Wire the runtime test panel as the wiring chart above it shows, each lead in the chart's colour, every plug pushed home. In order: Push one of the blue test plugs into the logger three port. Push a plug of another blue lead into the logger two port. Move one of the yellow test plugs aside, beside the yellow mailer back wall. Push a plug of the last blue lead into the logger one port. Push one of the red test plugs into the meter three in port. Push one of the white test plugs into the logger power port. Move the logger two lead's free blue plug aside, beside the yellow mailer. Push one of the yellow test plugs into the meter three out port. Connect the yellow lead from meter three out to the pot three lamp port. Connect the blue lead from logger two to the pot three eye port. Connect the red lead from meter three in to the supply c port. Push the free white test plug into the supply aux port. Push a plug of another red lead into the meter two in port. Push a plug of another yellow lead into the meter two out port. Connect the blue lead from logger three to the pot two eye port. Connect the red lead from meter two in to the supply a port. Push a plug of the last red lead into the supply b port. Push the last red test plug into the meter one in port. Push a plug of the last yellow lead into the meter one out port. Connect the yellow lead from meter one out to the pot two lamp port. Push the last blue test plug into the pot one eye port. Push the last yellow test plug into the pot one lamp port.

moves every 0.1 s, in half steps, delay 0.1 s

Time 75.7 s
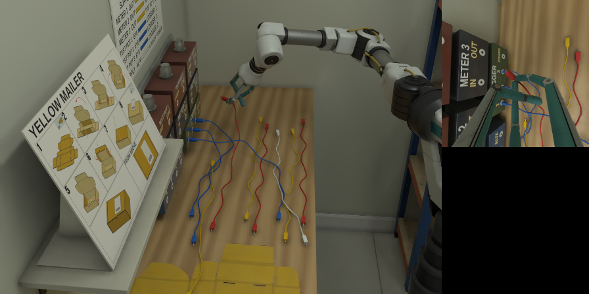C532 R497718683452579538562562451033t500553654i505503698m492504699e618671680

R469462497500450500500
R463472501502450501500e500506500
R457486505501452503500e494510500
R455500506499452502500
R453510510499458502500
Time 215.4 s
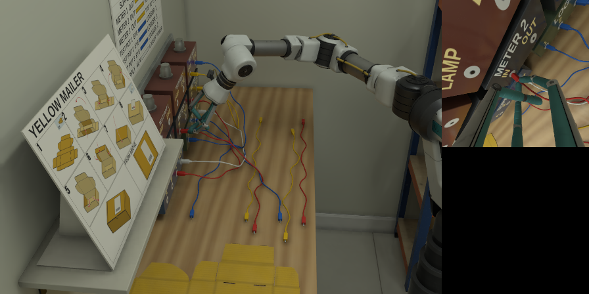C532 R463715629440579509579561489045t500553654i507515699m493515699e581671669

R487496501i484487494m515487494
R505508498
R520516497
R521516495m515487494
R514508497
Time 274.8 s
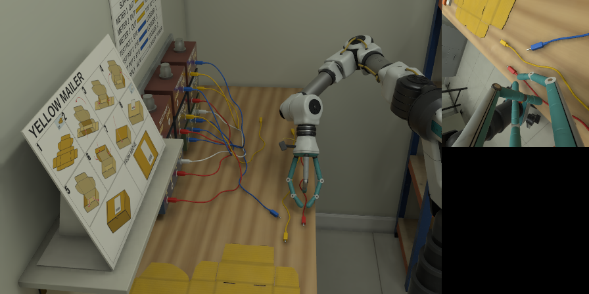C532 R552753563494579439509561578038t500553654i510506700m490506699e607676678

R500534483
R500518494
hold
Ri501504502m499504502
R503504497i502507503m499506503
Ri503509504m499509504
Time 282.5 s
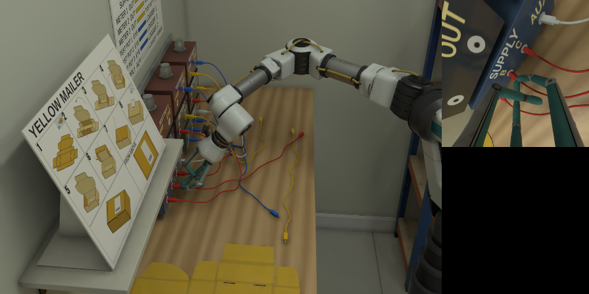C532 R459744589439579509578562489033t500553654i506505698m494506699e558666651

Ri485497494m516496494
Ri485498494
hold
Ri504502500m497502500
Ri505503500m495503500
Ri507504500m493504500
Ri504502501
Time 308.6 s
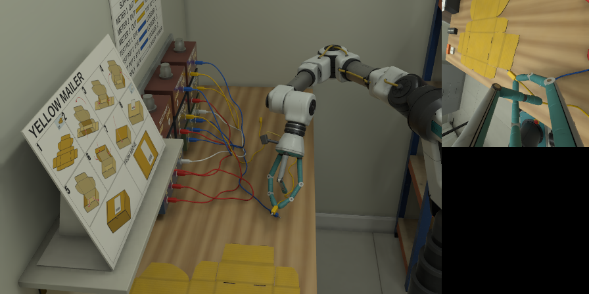C532 R528735554470579446539562568034t500553654i507505699m493505699e589679673

R458462559500550500500
R458462559500550500500
R458462557502550501500
R458462557502550501500
R458462557502550501500
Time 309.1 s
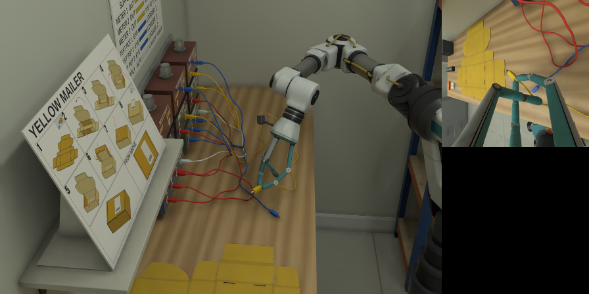C532 R516727569451579462563561548034t500553654i507505699m493505699e594673675

R457462556500550500500
R457460556500550500500
R457462556502550501500
R457462556502550501500
R455464555502550501500
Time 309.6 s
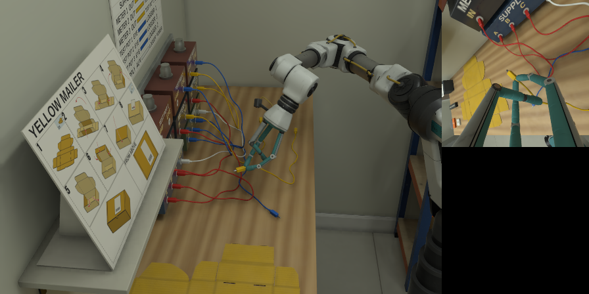C532 R506720583441579482576561523034t500553654i507505699m493505699e591674674

R447466552502550501500
R441472546502550501500
R434480537502550501500e434538466
R424488530502548501500e427540456
R407498524502536501500m517498494
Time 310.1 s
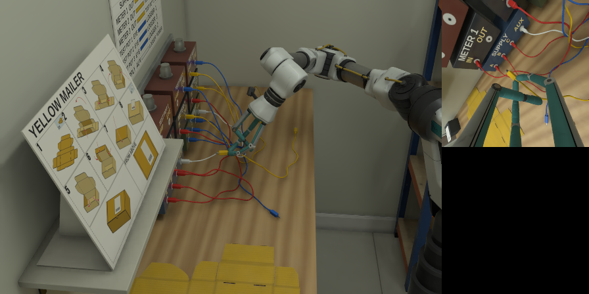C532 R494715593439579502579561498034t500553654i507505699m493505699e579682667

R391506520502524501500m517497494
R386512518m517497493
R395512515m518497493
R427508510
R460504504
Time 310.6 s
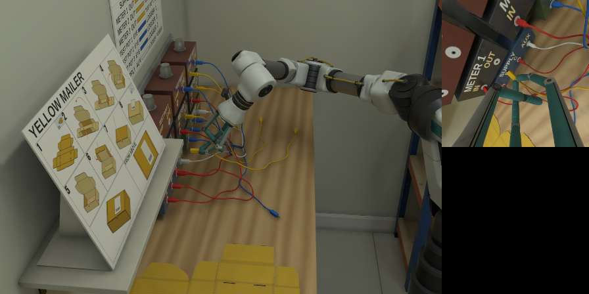C532 R472718598440580509579561490034t500553654i507505699m494504699e567688658

hold
hold
R501496498499500502500
hold
R503496499
hold
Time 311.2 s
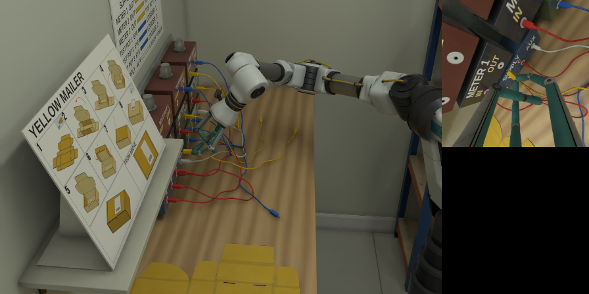C532 R469718598439579508578562490034t500553654i507505699m494505699e567689658

hold
hold
R504496500
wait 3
R487494501
R473492504
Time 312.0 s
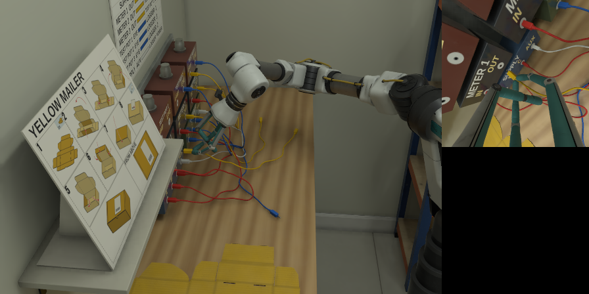C532 R469718598439579508578562490034t500553654i507505699m494505699e567689658

R466496504
R472502500
R479506498
R484504498
R486496499
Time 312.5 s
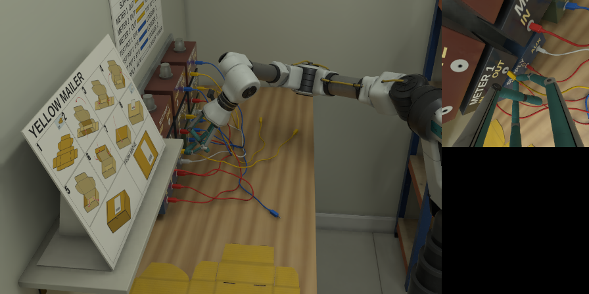C532 R463719599439579508578561490034t500553654i507505699m494505699e564690655

R488490497
R492488499
hold
hold
hold
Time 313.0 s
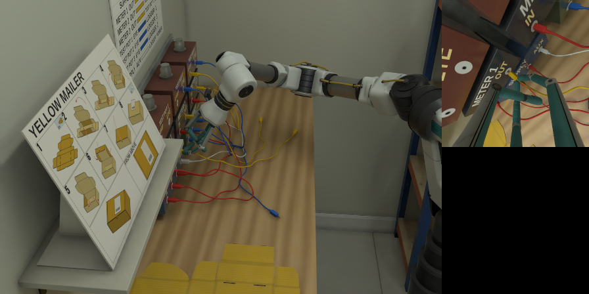C532 R462718599439579508578561490036t500553654i508508699m495508699e563690654

R497496501
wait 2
R493494502
R489490502
R480486503
R471486504
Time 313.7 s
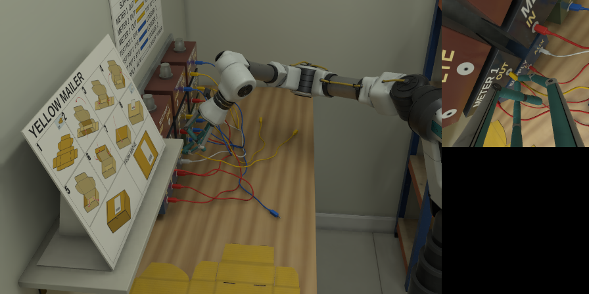C532 R461717599440579508579561490039t500553654i508510699m495510699e562690654

R469486503
R469488503i483490494m517488493
Ri484489494m517487493
R486498503
R504508501
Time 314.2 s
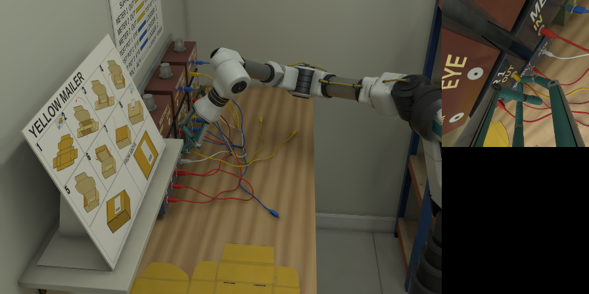C532 R458715599440580508579560490047t500553654i508517700m495517699e560690651

R520516499
R522516500i484488494m517487493
R515508500
hold
hold
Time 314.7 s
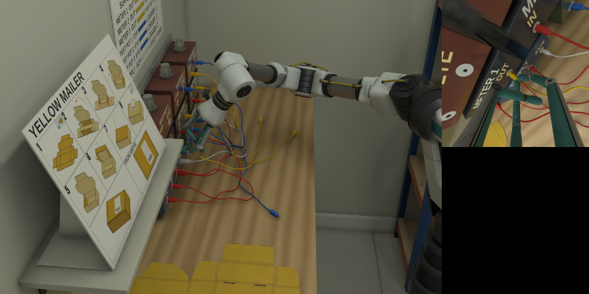C532 R461718599439579508578562490035t500553654i508507699m495507699e563690654

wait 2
Ri503498501m497502500
Ri505497501m495503500
Ri506496501m494505500
Ri505496500
Ri500500499m500499500
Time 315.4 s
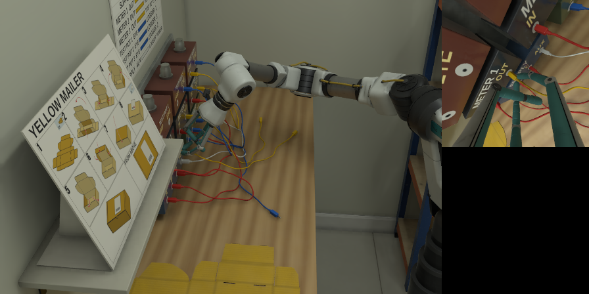C532 R461718599439579508578562490041t500553654i513503700m490510699e563690654

Ri497503499m502496500
Ri496503500
Rm501497501
hold
hold
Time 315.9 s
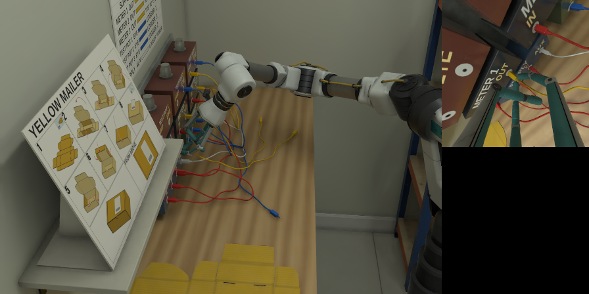C532 R461718599439579508578562490038t500553654i510505700m491506700e563690654

hold
R517486496
R534476494
R569470488
R598472485
R622480483
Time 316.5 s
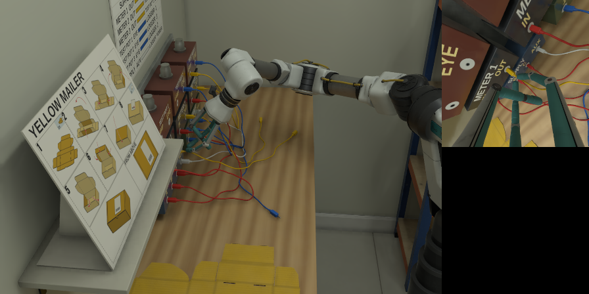C532 R470714598439579508578562490037t500553654i510505700m491506700e566688657

R632486487
R636494499
R632502513499502497500
R618510529499514497500
R600516541499528497500
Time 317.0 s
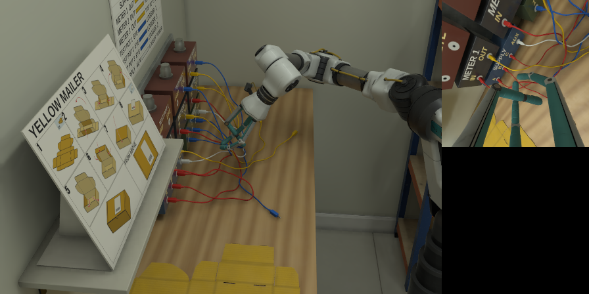C532 R497713599438578509577562488037t500553654i510505700m491506700e580681668

R579524550501538498500
R568528557501544498500
R561528563501546498500
R561528564501546498500
R559530564500546500500
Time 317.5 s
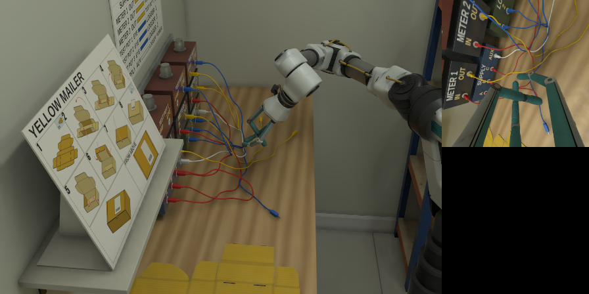C532 R512720612445579527570562465037t500553654i510505700m491506700e588676672

R559530564500548500500
R559530564500548500500
R557528563501548498500
R556528565501546498500
R556528565501546498500
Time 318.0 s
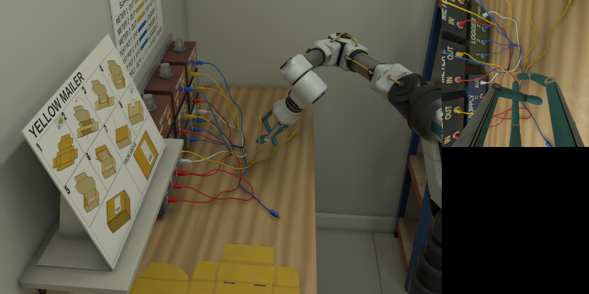C532 R524726627457579544555562443037t500553654i510505700m491506700e595671675

R558530566500546500500
R556530565500548500500
R556530565500548500500
R556528567500548500500
R556528567501546498500e538466506
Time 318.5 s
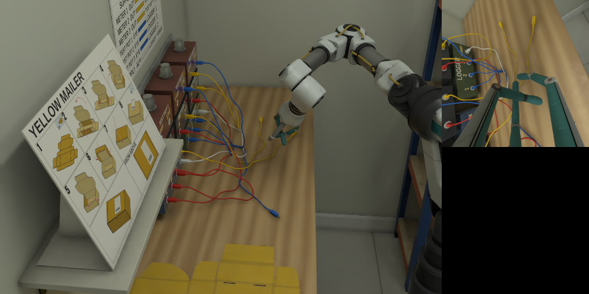C532 R537733643474579556532562428037t500553654i510505700m491506700e602664677

R556528567501546498500e538468506
R556530567500546500500e539470505
R555530569500546500500
R556528567500542500500
R550524560500534500500
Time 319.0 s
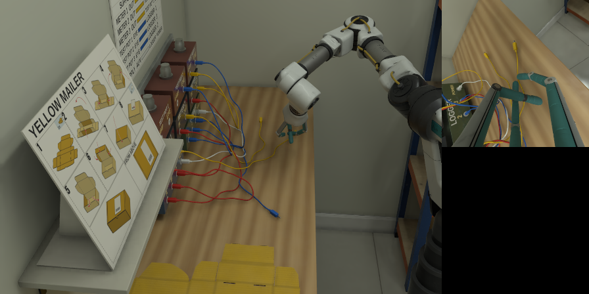C532 R551741659496579561505561421037t500553654i510505700m491506700e610657678

R537518542500522500500
R523508524500512500500
hold
hold
R503498499
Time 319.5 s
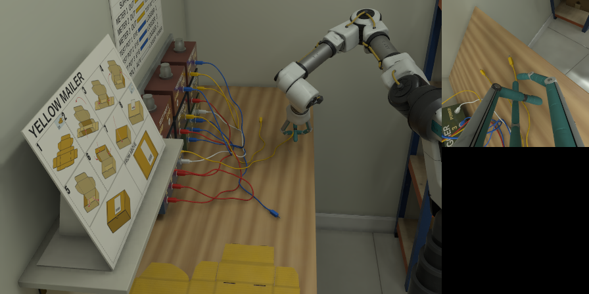C532 R555743664500579561499561421037t500553654i510505700m491506700e614653678

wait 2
R501506513500516500500
R500516528500532500500
R499524540500544500500
R498526544500546500500
R500524545500548500500
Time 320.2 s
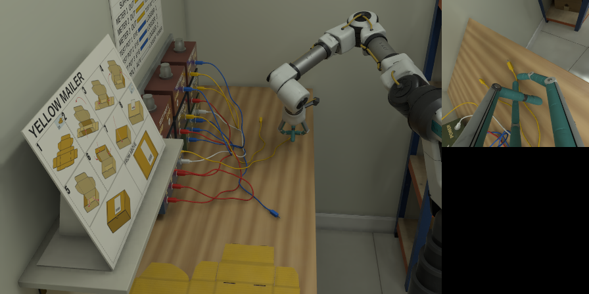C532 R555746669513579560483561423037t500553654i510505700m491506700e611656678

R501524546500548500500
R501526548500548500500
R501526546502544501500
R502532533502532501500
R503536520
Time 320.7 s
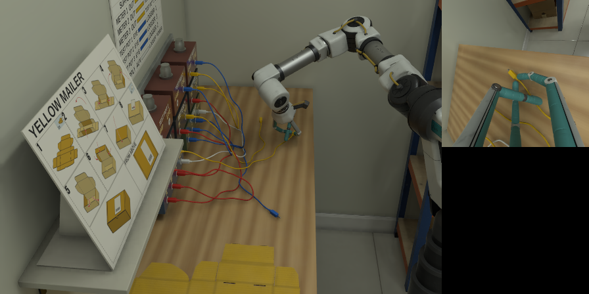C532 R556752679532579552459562433037t500553654i510505700m491506700e607660678

R503530508
R501518503
Ri500502500
Ri499505501m498504501
R502504501i499508501m497507502
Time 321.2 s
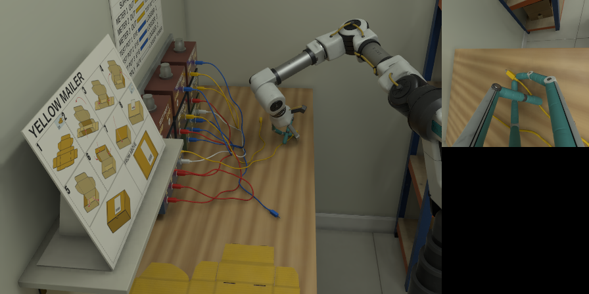C532 R556756680534579552457562434035t500553654i510502699m491503699e605662677

Ri498511501m496510502
Ri498514502m496513503
Ri498516502m495514503
Ri479497492m520496492
Rm521494492
Ri482495493
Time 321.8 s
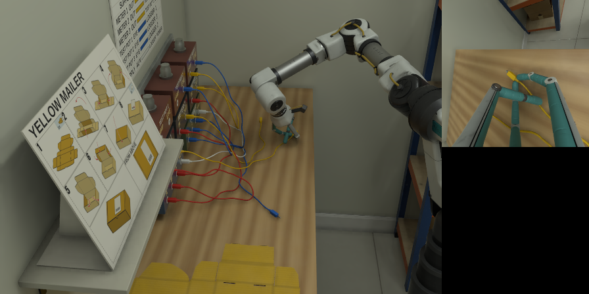C532 R556756680534579552457562434032t500553654i506503697m492503697e605662678

Ri484500495m517499494
Rm516501495
Ri484502495
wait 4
R504478500
R503456499500498500500
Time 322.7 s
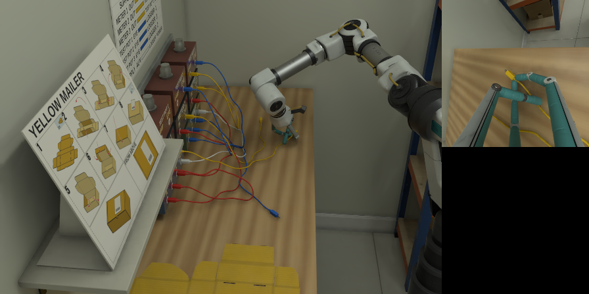C532 R556756680534579552457562434033t500553654i507503697m493503698e606662678

R501434496500488500500
R499426491500474500500
R495426485500464500500
R486432480500456500500
R478440474500454500500
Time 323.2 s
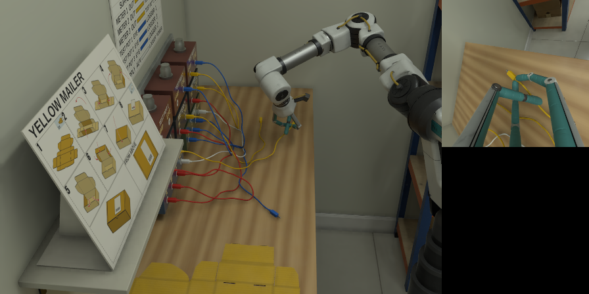C532 R554743679524579557470561427033t500553654i507504698m493504698e611655678

R471446469500452500500e519490501
R468452466500452500500
R466454465500452500500
R464458465500454500500
R463458464500454500500
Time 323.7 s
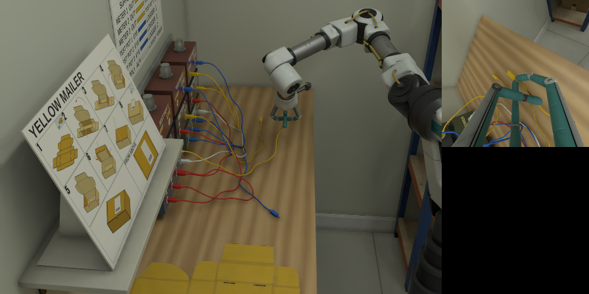C532 R546733672503579561497561421033t500553654i507504698m493504698e615653678

R463460464500452500500
R463460464500452500500
R463460464500452500500
R462460466500452500500
R462460466499452502500
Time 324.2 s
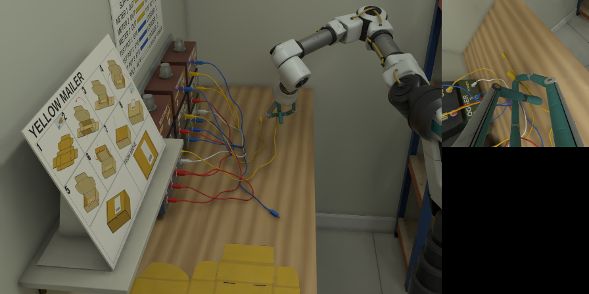C532 R536725665482579559524561425033t500553654i507504698m493504698e617651678

R463460468499452502500
R462460466499452502500
R462460466500452500500
R461460468500452500500
R461460468499452502500
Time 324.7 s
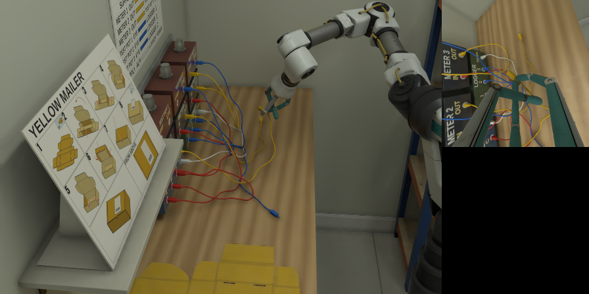C532 R526717658463579549549561437033t500553654i507504698m493504698e622647677

R461460468499452502500
R460460469499452502500
R459460469499452502500e522504500
R459460469501452503500
R459460469500452500500
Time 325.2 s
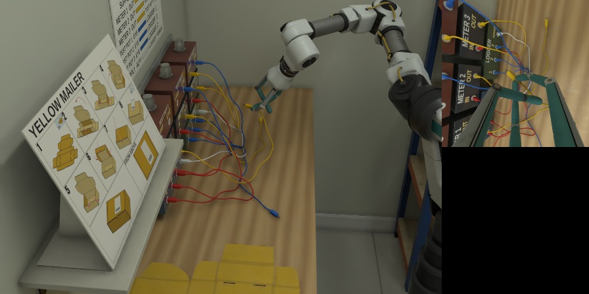C532 R516709650448579533567561458033t500553654i507504698m493504698e627647677

R459460469500452500500
R459458469499452502500
R457458468499454502500
R450454463499460502500
R440448455499468502500
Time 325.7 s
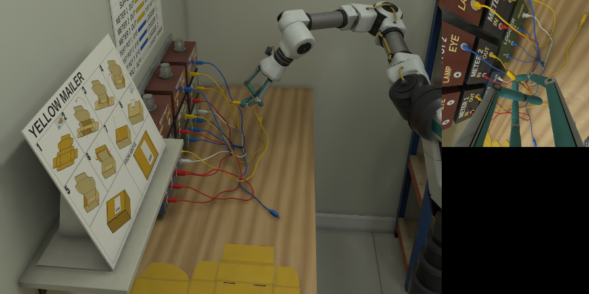C532 R506701643440579514577561482033t500553654i507504698m493504698e626649678

R426438443500480500500
R413432436502490501500
R401436435
R393452445499500502500
R395480466
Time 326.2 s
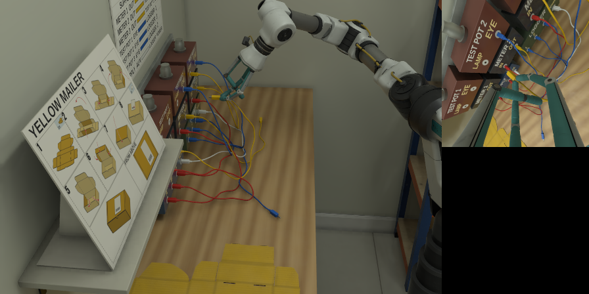C532 R487689631439579508578561490033t500553654i507504698m493504698e594670675

R405502484e393570450
R437512497
R466508500
R487502499
hold
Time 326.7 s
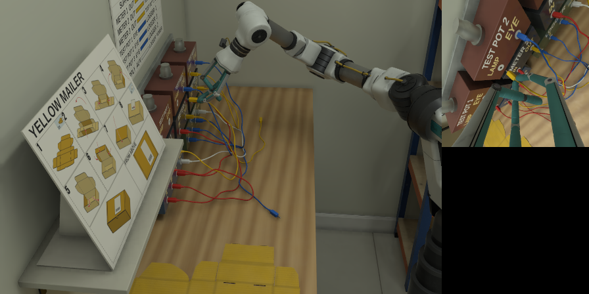C532 R474690629439579508578561489033t500553654i507504698m493504698e579679668

hold
hold
hold
hold
hold
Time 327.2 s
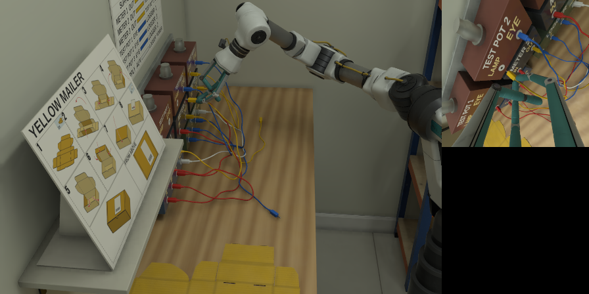C532 R473690629439579508578562489033t500553654i507504698m493504698e579679668

hold
hold
hold
hold
hold
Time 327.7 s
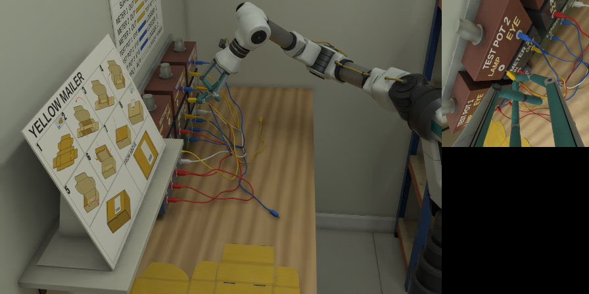C532 R473690629439579508578562489033t500553654i507504698m493504698e579679668

hold
hold
R487500495
R473504492501500498500
R467508491
